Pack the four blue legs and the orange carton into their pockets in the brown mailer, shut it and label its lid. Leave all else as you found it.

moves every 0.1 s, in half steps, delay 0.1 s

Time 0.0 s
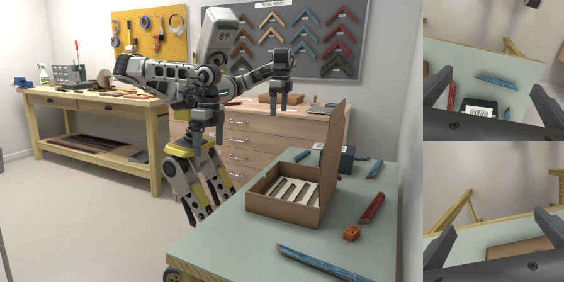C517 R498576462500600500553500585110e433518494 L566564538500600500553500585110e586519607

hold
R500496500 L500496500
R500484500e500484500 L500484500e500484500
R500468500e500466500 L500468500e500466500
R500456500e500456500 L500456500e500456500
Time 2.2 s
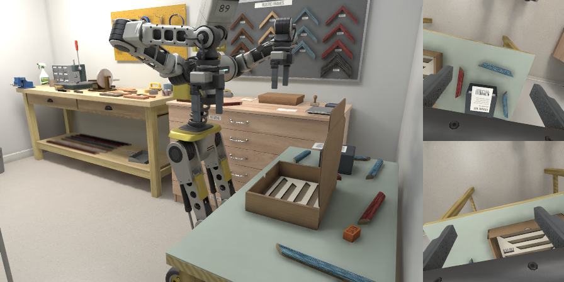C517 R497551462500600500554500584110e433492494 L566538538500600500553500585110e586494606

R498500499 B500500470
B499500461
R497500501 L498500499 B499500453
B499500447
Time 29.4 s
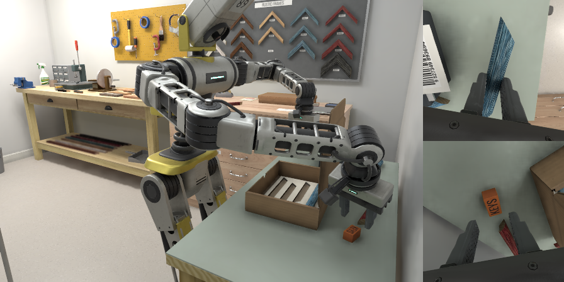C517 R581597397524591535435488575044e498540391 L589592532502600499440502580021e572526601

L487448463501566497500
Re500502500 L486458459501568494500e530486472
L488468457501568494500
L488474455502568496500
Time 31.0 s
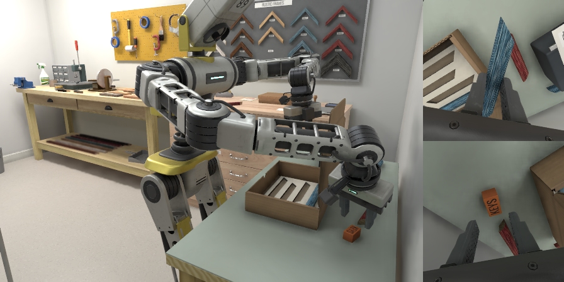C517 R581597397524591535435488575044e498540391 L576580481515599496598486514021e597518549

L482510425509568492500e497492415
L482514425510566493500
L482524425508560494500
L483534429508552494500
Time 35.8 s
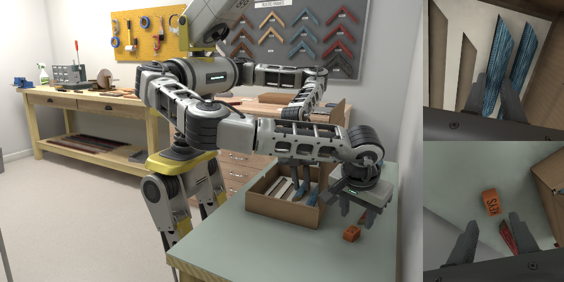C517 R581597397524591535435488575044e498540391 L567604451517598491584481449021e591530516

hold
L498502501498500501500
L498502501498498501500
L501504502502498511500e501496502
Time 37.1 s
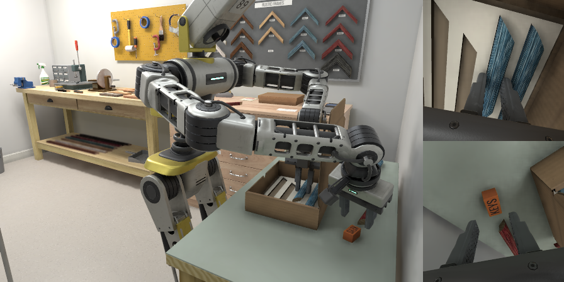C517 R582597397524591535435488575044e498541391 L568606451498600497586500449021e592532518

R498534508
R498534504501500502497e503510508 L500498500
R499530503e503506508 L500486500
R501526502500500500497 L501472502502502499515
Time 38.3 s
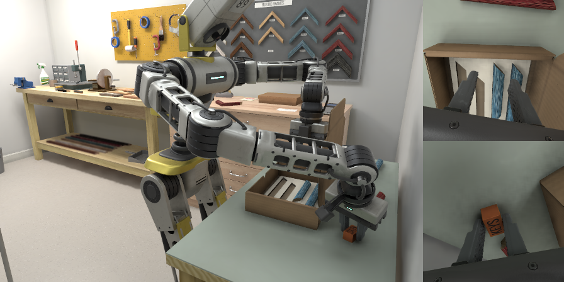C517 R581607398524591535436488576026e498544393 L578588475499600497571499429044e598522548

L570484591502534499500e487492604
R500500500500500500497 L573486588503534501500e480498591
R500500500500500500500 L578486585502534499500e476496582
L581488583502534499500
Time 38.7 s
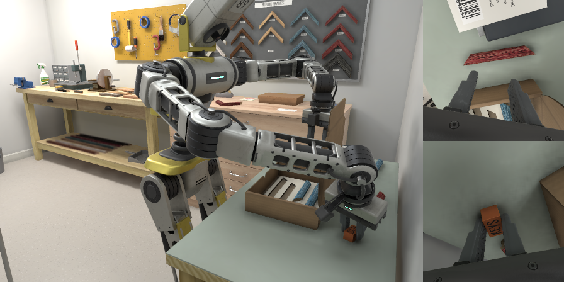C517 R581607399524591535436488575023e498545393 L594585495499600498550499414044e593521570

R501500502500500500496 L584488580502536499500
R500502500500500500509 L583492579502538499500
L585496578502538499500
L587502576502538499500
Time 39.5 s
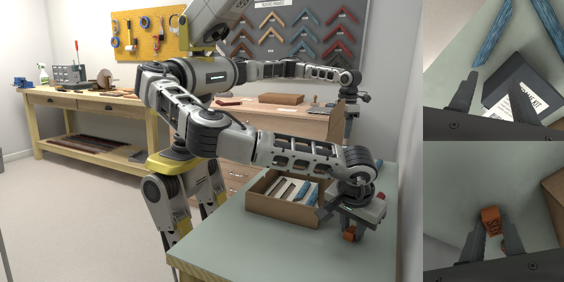C517 R581607398524591535436488575023e498544393 L629586526499600499499499400044e587523584

L534554503501528497500
L517542493501518497500
L507522493
L502508496
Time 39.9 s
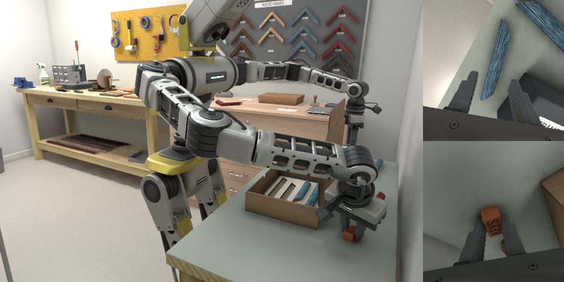C517 R581607398524591535436488575023e498544393 L637597528500600500476500403044e589526579

hold
hold
R500484500
R499468496
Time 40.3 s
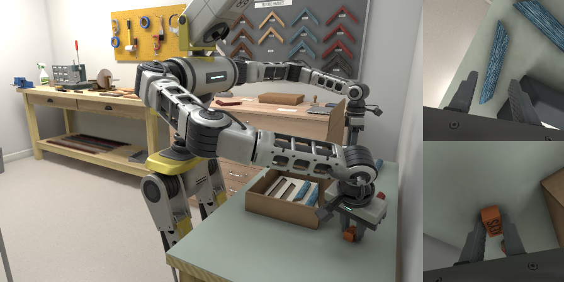C517 R581607399524591535436488575023e498544393 L638597528500600500476500403044e589526579

R490454475
R478446457
R459442443
R440444442500498500500
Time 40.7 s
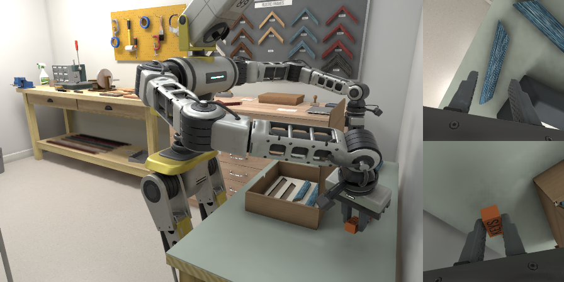C517 R576595390524591535436488576023e493539388 L638597528500600500476500403044e589526579

R424446457496496498500
R414448481495492496500e409472463
R410452511492490496500e399472470
R413456533489488495500e399476480
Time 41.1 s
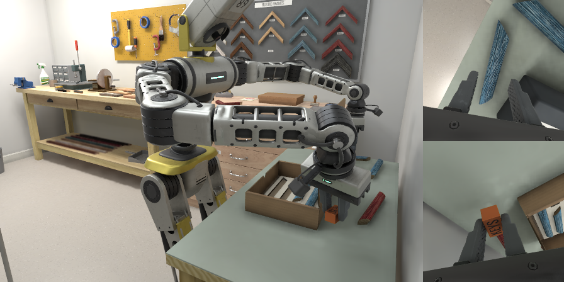C517 R558583385525591532432493573023e473533381 L637597528500600500476500403044e589526579

R423464553488484494500
R434472570487482492500
R456486588484482491500
R479500600483480492500
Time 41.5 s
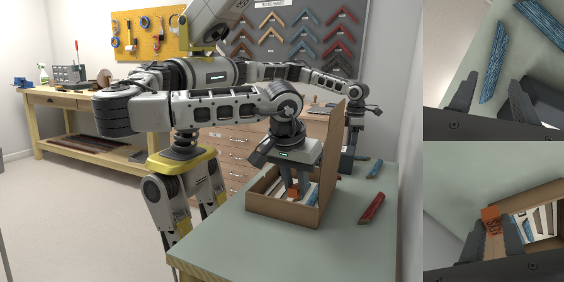C517 R544577400527593525423506564023e457530379 L637597528500600500476500403044e589526579

R504514601484480494500
R525526597487484495500
R536536584489486495500e566510503
R537540572489488495500
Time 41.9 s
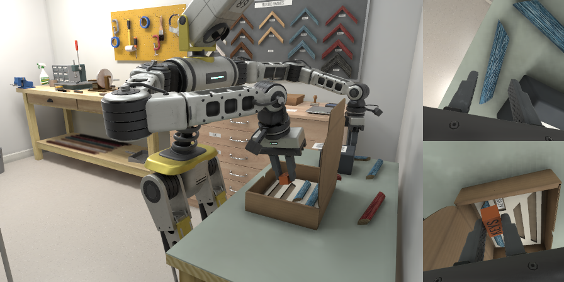C517 R548582421528594518416515552023e467532380 L638597528500600500476500403044e589526579

R530538547493492497500
R518534526497496499500
R508520509499498498500
hold
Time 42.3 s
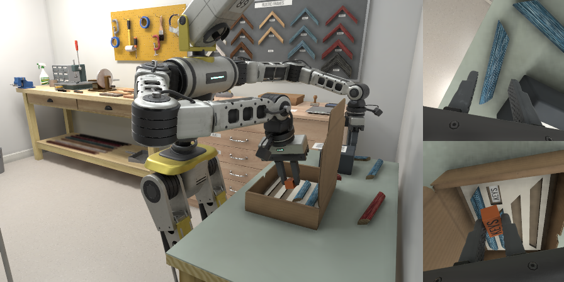C517 R552589428529594516414519548023e475535381 L638597528501600500476500403044e589526579

R500500500
hold
R500502500
R502516499503500505500
R503532498507502510500
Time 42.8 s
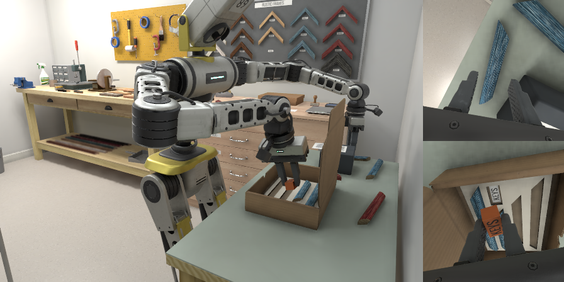C517 R552590428528595516414517548023e475536382 L637597528501600500476500403044e589526579

R505544497507502514500
R504550495507502514500
R502542496506500508500
R500528500
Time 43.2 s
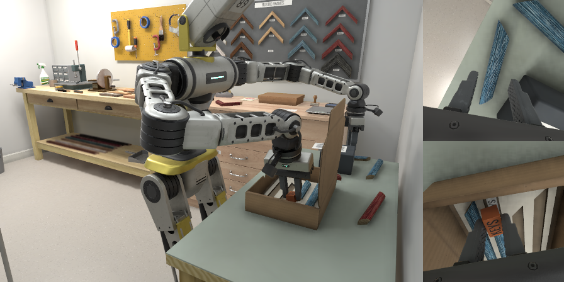C517 R553599427520596521414507550023e478539383 L638597528500600500476500403044e589526579

R500518500
R500512500
R500506500
R501504502
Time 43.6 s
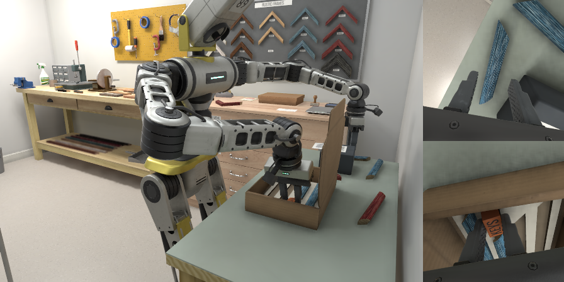C517 R553603427520596522413507550023e478542383 L638597528501600500476500403044e589526579

R501502504
R499500506
R500500507
R502500506
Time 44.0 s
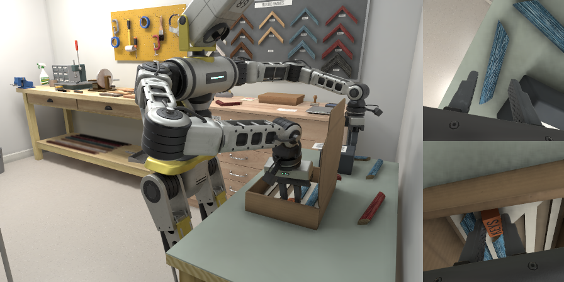C517 R553603428520596521413507550023e479542384 L638597528500600500476500403044e589526579

R501502502510502500500
R499504498520502498500
R501506497523500501500
R502504496521500505500
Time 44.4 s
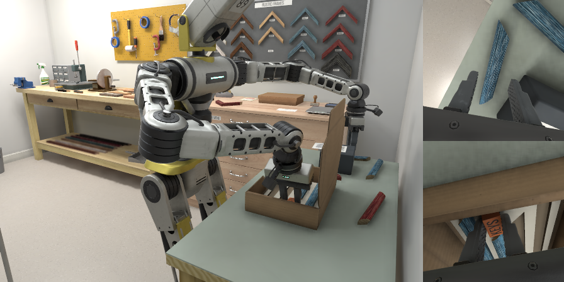C517 R553604428520593532414501551023e476544383 L637597528501600500476500403044e589526579

R503504498515500507500 L500500500
R501504497507500507500
hold
hold
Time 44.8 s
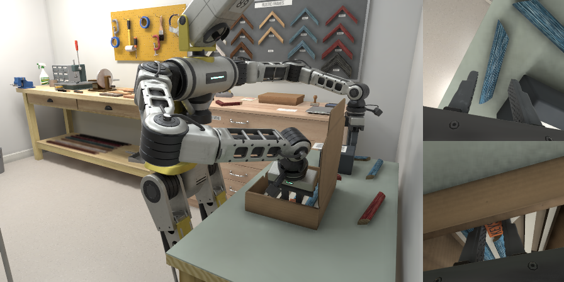C517 R554605428515591539414493550023e477545384 L637597528500600500476500403044e589526579

hold
R500500500500500500510 L502514499
R500500500500500500507 L503528501
L501536502501502502500
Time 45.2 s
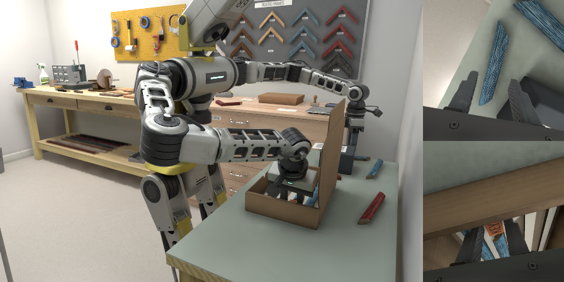C517 R554605428515591539414493550031e477545384 L638600528500600500477500403044e590527579

R500498500 L500536500
R502486499 L502532499
R502472499500500500510 L502524499500500500488
R498458497e497474492 L500514500
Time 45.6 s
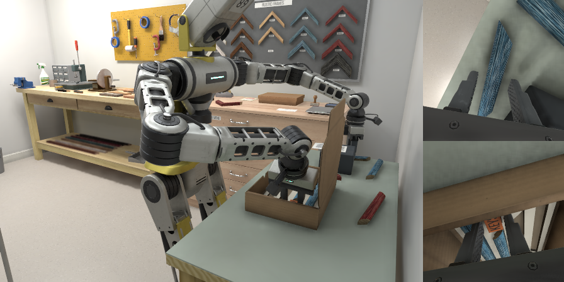C517 R554603428515591539414493550031e477544384 L638607528500600501476501403044e590529577

R490448492498500501500 L500504500499500498460
R469442480492500503500
R446440467489500505500
R431442456486500507500
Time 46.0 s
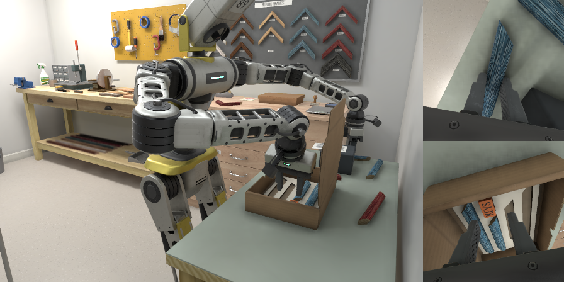C517 R549591424514592535414494551040e474538382 L638608528500600500476500403021e590530577

R425444447483500507500
R423446444483498507500
R421446442484498509500
R422446440484500509500
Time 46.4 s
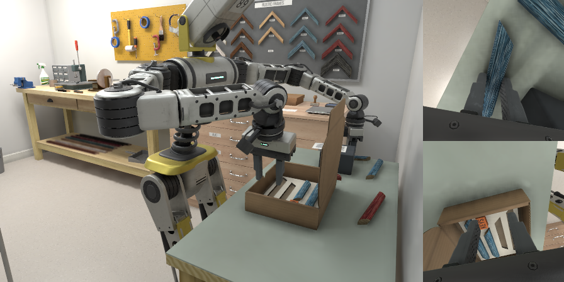C517 R530577411509597522414496551040e456529379 L638608528500600500476500403021e590530577

R422446440483500507500
R420446441483498507500
R423448441481498508500
R430450444484498509500
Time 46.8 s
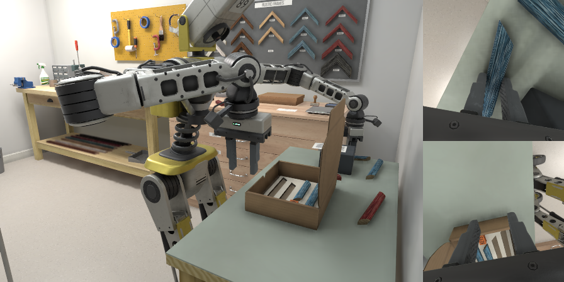C517 R513565398504600509414499551040e441524382 L638608528500600500476500403021e590530577

R437456451486498507500
R452468462489500505500
R469478475493500505500
R487488487497500502500
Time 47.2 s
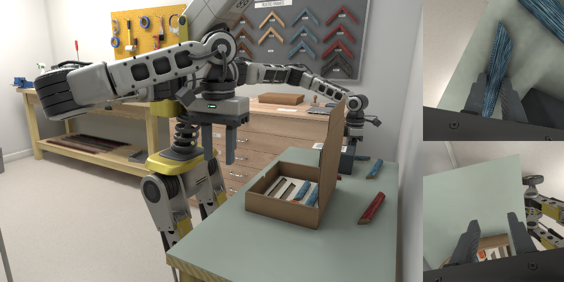C517 R502558390500600501414500551040e433523384 L638608528500600500476500403021e590530577

hold
R500500500
hold
L500498500e500492500
L500484500
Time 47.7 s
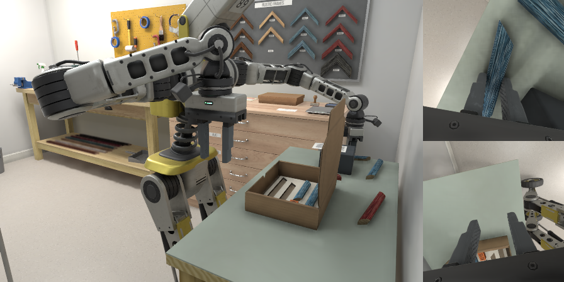C517 R502557389500600500414500551040e433523384 L638608528500600500476500403021e590530577

L497464499
L491438504
L482418505500498500500
L466410497500492500500
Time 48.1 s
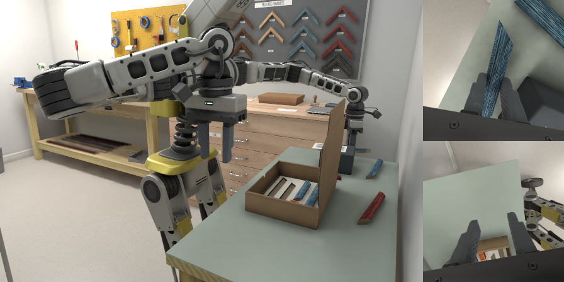C517 R502557389500600500414500551040e433523384 L636595529501600500476500403021e588525581

L448416485500486500500
L433436463499478498500
L424456443498472497500e498484501
L420474429498468497500e509482484
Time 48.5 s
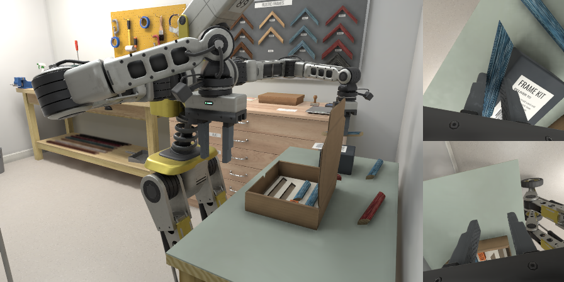C517 R502557389500600500414500551040e433523384 L624581523503600499489500401021e586523585

L420486422498466497500
L423494420498464497500
L426498417496464498500
L427500415495464496500
